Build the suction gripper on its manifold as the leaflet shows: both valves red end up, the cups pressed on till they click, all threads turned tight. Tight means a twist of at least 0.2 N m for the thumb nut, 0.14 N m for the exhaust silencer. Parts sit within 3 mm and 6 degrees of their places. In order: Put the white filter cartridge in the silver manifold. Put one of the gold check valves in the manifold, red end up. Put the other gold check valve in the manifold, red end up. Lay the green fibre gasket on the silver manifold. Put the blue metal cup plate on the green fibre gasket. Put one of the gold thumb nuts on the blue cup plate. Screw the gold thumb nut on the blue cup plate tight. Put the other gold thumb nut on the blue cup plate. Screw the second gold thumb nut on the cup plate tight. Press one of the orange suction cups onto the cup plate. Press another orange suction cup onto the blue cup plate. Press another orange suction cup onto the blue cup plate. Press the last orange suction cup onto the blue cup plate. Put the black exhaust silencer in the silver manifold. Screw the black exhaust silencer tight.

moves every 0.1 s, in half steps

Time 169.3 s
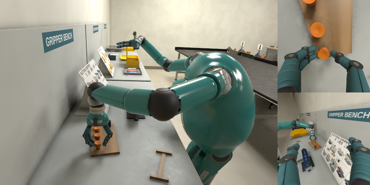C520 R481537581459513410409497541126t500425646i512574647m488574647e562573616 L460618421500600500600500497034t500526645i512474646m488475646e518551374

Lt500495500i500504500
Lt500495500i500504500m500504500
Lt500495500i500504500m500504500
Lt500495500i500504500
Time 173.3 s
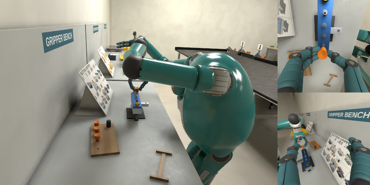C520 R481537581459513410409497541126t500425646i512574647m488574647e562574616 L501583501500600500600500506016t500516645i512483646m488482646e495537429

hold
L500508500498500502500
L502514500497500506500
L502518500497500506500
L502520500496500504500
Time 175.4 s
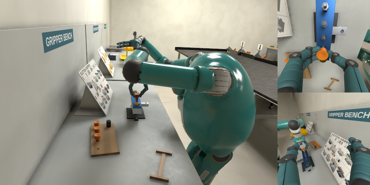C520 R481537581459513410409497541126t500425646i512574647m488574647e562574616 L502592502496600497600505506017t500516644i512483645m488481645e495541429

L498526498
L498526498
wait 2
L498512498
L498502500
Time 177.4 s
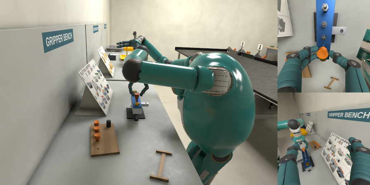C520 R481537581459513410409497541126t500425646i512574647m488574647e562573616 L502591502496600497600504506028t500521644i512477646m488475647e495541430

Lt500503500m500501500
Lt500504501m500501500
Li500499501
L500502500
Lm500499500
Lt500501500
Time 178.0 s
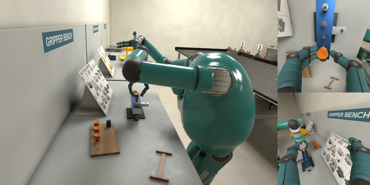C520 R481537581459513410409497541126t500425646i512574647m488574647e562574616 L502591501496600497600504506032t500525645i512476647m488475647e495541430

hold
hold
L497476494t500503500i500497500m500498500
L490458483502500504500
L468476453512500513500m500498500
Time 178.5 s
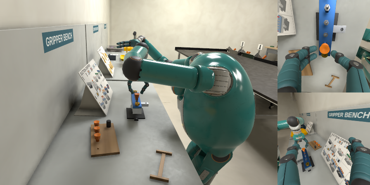C520 R481537581459513410409497541126t500425646i512574647m488574647e562573616 L500586499494600499600506506037t500528645i512474647m488474647e495538428

L448508419519502522500
L438528402519502528500
L438532402518502530500
L439532404509500527500
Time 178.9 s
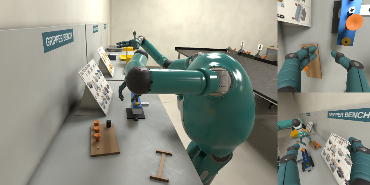C520 R481537581459513410409497541126t500425646i512574647m488574647e562574616 L487591479473596512596526507038t500528645i512473647m488473647e501542401

L437532407503500522500
L437532407495498511500
L435534405490498499500
L433532405488498485500
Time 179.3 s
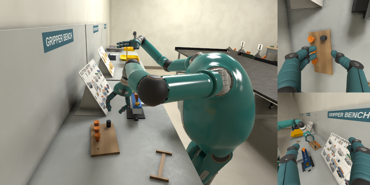C520 R481537581459513410409497542126t500425646i512574647m488574647e562574616 L473598458469595508595531507038t500528645i512473647m488473647e510544383

L433532407487498475500
L436528413488500467500
L443526422492500463500
L453520439494500468500
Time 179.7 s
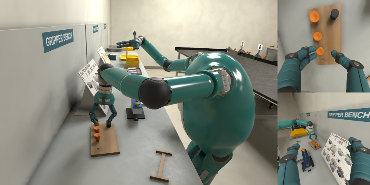C520 R481537581458513410409497542126t500425646i512574647m488574647e562574616 L460604440493600501600507506038t500528645i512473647m488473647e512545381

L464516454496500478500
L481508474497500490500
hold
L500500500500500500500
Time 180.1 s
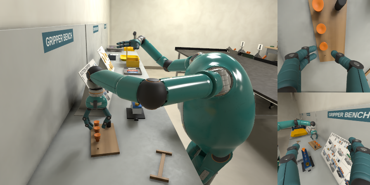C520 R481537581459513410409497541126t500425646i512574647m488574647e562573616 L457606436500600500600500506038t500528645i512473647m488473647e510547383

hold
hold
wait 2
L500498500
hold
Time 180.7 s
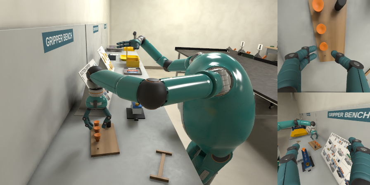C520 R481537581459513410409497541126t500425646i512574647m488574647e562574616 L457606436500600500600500506038t500528645i512473647m488473647e510547383

L500498500
hold
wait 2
L500516500
L500534500e500506500
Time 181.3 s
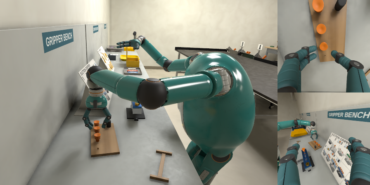C520 R481537581459513410409497541126t500425646i512574647m488574647e562573616 L457607436500600500600500506038t500528645i512473647m488473647e510547383

L502546500
L502546500
L502542500
L500532500
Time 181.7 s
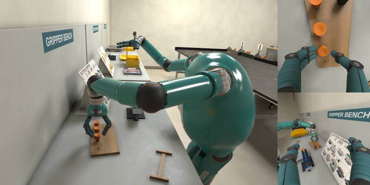C520 R481537581459513410409497541126t500425646i512574647m488574647e562574616 L457616436500600500600500506038t500528645i512473647m488473647e510550384

L500516500
hold
hold
Lt500496500i500505500m500504500
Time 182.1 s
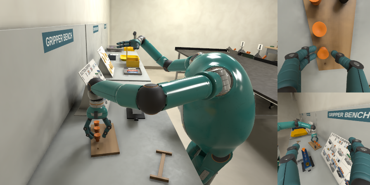C520 R481537581459513410409497541126t500425646i512574647m488574647e562573616 L457618436500600500600500506038t500528645i512473647m488473647e510551384

Lt500495500i500506500m500505500
Lm500505500
Lt500495500i500506500m500505500
Lt500495500i500506500m500505500
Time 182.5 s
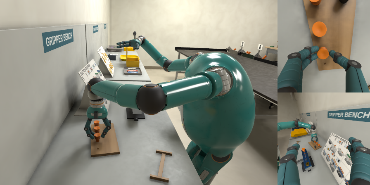C520 R481537581459513410409497541126t500425646i512574647m488574647e562574616 L457618436500600500600500506026t500522645i512480647m488479647e510551384

Li500506500m500505500
Lt500498500i500506500m500505500
Li500502499m500501499
Lt500494498i500504498m500503499
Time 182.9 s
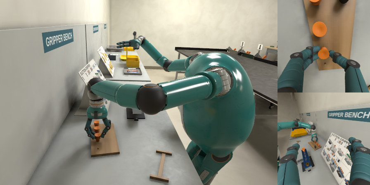C520 R481537581459513410409497541126t500425646i512574647m488574647e562574616 L457618436500600500600500506022t500521646i512483647m488482647e510551384

Lt500490497i500506497m500505498
Lt500489496i500507497m500507498
Li500508498
Lm500508498
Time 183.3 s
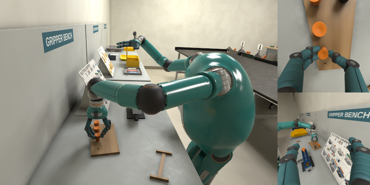C520 R481537581459513410409497541126t500425646i512574647m488574647e562574616 L457618436500600500600500506019t500518645i512483647m488482646e510551384

hold
Li500508497
L500496500
L500476502500500502500
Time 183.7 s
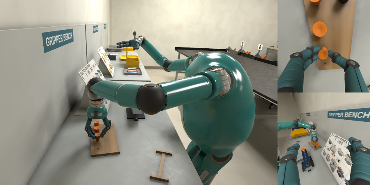C520 R481537581459513410409497541126t500425646i512574647m488574647e562574616 L457618436500600500600500506017t500518645i512485646m488483646e510551384

L505454509501500506500
L520438532503502522500
L536434554505502542500
L548434569508502551500
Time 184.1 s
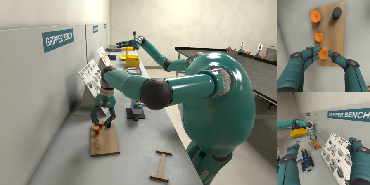C520 R481537581459513410409497541126t500425646i512574647m488574647e562573616 L462604444478598502597522505017t500518645i512485646m488484646e513545380

L553438576512504551500
L552440581515504543500
L552442581518506532500
L550444581516506520500
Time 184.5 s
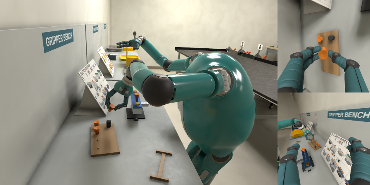C520 R481537581459513410409497541126t500425646i512574647m488574647e562574616 L472591461451586513587549506017t500518645i512485646m488484646e514542379

L550446581513506511500
L550448581510506497500
L548450583506506485500e462474569
L546456587501506476500
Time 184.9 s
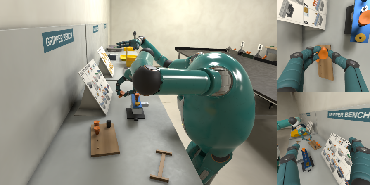C520 R481537581459513410409497541126t500425646i512574647m488574647e562573616 L483580479455587521589545506017t500518645i512485646m488484646e506538391

L549466591494506468500
L551482593487504461500
L551496593481504458500
L546514585478504462500
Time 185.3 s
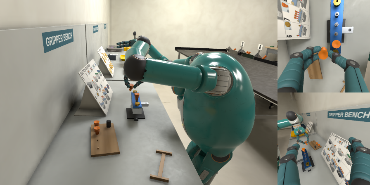C520 R481537581459513410409497541126t500425646i512574647m488574647e562573616 L495577499483598512599517499016t500518644i512485646m488484646e497534415

L541524574478502468500
L531526557483500476500i500505499
L523522542488500485500
L513514523493500493500
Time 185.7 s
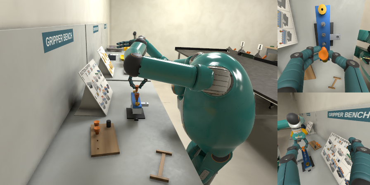C520 R481537581459513410409497541126t500425646i512574647m488574647e562573616 L501582510499600500600501497017t500518644i512485646m488484646e496536436

Li500507498
hold
hold
hold
hold
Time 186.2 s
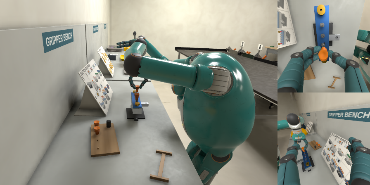C520 R481537581459513410409497541126t500425646i512574647m488574647e562573616 L501583510500600500600500497016t500518644i512485646m488484646e496536437

L498506500498500500500
L496514500496500500500
L498520502496500500500
L498520502496500502500
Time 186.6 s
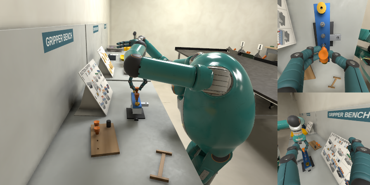C520 R481537581459513410409497541126t500425646i512574647m488574647e562573616 L501586510499600497600501497016t500518644i512485646m488484646e496538438

L498520502
L500520500
L500520498t500492498i500506498m500507497
L500516498
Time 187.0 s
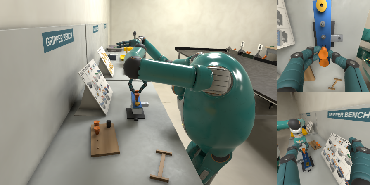C520 R481537581459513410409497541126t500425646i512574647m488574647e562573616 L501590510499600497600501497016t500518645i512485646m488484646e496540439

L500512500
L498510500
L498504500
hold
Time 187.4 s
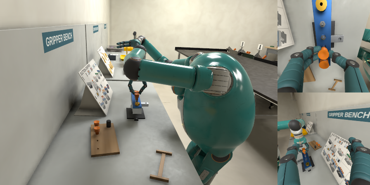C520 R481537581459513410409497541126t500425646i512574647m488574647e562573616 L501591510499600497600501497019t500519645i512484647m488483646e496541438

L500500500
hold
Lt500487495i500509497m500510497
L500504500t500478490i500516493m500518493
L500506500t500470484i500523489m500524489
L498512500t500470484m500525489
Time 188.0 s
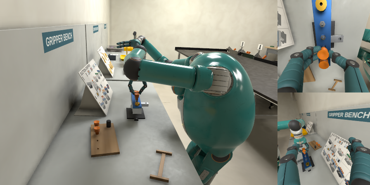C520 R481537581459513410409497541126t500425646i512574647m488574647e562573616 L501591510498600497600501497018t500518645i512485646m488482646e496541438

L498516500
L498520500m500525489
L498524500
L498526498i500524489m500524490
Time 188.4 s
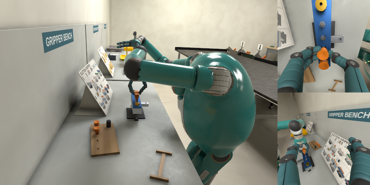C520 R481537581459513410409497541126t500425646i512574647m488574647e563573616 L501592511498600497600502497017t500518644i512485646m488483646e496541438

L498526498
hold
hold
L498514500
L500502500
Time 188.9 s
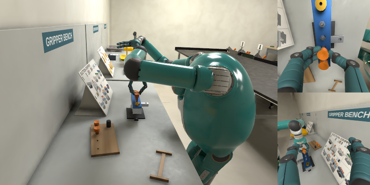C520 R481537581459513410409497541126t500425646i512574647m488574647e562574616 L501592511498600497600502497017t500518644i512485646m488483646e495541438

L500498500
L500496500
L500496500
hold
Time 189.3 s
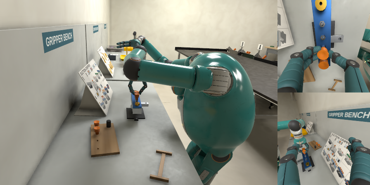C520 R481537581459513410409497541126t500425646i512574647m488574647e562573616 L501592510498600497600502497017t500518644i512485646m488482646e495541439

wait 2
L500494500t500477489i500518492m500519492
Lt500492497i500506498m500507498
L500492500t500501500i500499500m500499500
Lt500502500i500498500m500498500
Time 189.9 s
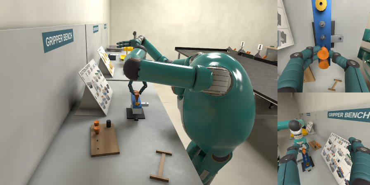C520 R481537581459513410409497541126t500425646i512574647m488574647e562573616 L501591510498600497600502497020t500520645i512484647m488481647e495541438

L500494500t500502500i500497500m500497500
L500498500t500503499i500497499m500497499
Lt500505500i500493500m500496500
Lt500505500i500494500
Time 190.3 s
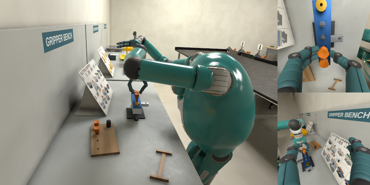C520 R481537581459513410409497541126t500425646i512574647m488574647e562573616 L501590510498600497600502497028t500523645i512479646m488478646e496540438

Lt500502501i500496500
Lm500499500
hold
L500502500
hold
L500502500
hold
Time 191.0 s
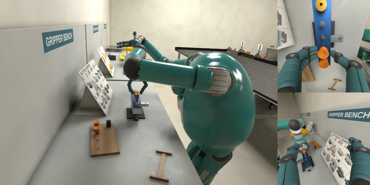C520 R481537581459513410409497541126t500425646i512574647m488574647e562573616 L501591510498600497600501497033t500525646i512476646m488476647e496540439

hold
L498474496t500503500i500497500m500497500
L490452487502500502500
L469452457514500515500i500498500
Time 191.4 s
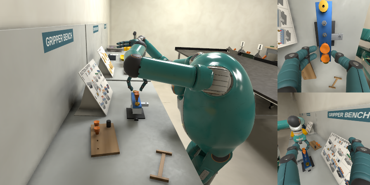C520 R481537581459513410409497541126t500425646i512574647m488574647e562573616 L499584509496600499600504497037t500528646i512473647m488473647e496538437

L447472424523502526500m500499500
L433494405524502531500
L431514405520500534500
L431528409514500531500
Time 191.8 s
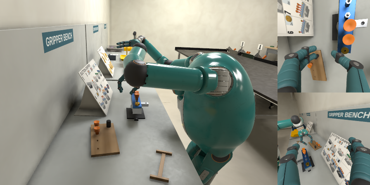C520 R481537581459513410409497541126t500425646i512574647m488574647e562573616 L484584489473595515596528500038t500528646i512473647m488473647e498538410

L431536411505500524500
L432542413497498512500
L432544413490498499500
L430548415484498486500
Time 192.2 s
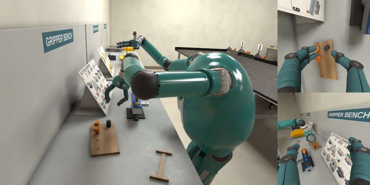C520 R481537581459513410409497541126t500425646i512574647m488574647e562573616 L469593470467594511594533499038t500528646i512473647m488473647e505543392

L432548417483500474500
L437548423486500463500
L442546432487498461500
L454540447490500467500
